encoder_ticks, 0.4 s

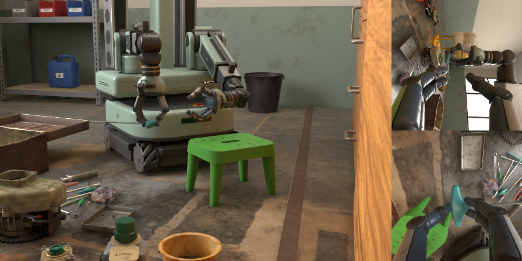R joints 16 91 149 0 -91 118, 597 -328 293, 0 0 -100, -69 -72 0, 22, tips 0 -17 145, 12 21 147, -12 22 144. L joints -12 66 66 102 -66 63, 547 -156 327, 26 -97 0, 0 0 100, 35, tips 0 27 146, 12 -26 146, -12 -26 146. Torso joints 18. Camera 1989 -900 585, -87 45 -21, 46 89 0
2231,3084,149,2048,1013,3390,22,0,-17,145,12,21,147,-12,22,144,1914,2796,66,3203,1300,2768,35,0,27,146,12,-26,146,-12,-26,146,18

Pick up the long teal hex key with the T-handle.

2222,3111,139,2051,982,3706,7,0,9,132,12,-8,134,-12,9,140,1914,2796,66,3203,1300,2768,36,0,27,146,12,-26,146,-12,-26,146,18
